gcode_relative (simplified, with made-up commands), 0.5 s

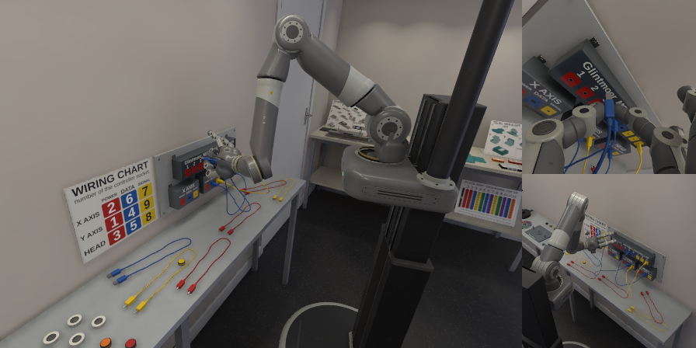R 655 -18 1126, 82 -53 -21, -14 -56 82, 6, tips 0 -16 175, 30 96 176, 0 13 177, -30 96 176. Base. Camera 250 907 1523, 19 -89 -41, -97 -23 6

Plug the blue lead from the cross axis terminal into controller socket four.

G91 G1 X-12.5 Y-65.8 Z-38.5 A-29.4 B4.3 C-4.4 S0.0
